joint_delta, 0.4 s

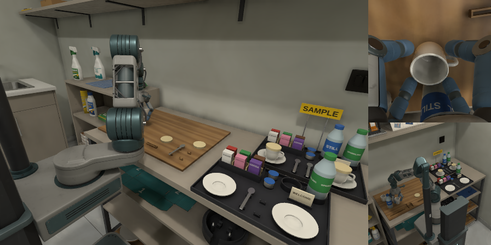R joints 33 -76 20 98 0 62 -83, 484 180 930, 0 0 -100, -59 80 0, 66, tips 0 -43 158, 42 0 158, 0 42 158, -42 0 158. Torso joints 548. Base. Camera -165 -596 1319, 75 54 -39, 59 -80 3

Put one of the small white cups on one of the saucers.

R501499501502500497500493t500506500i495500500m500495500r505500500 B500500500
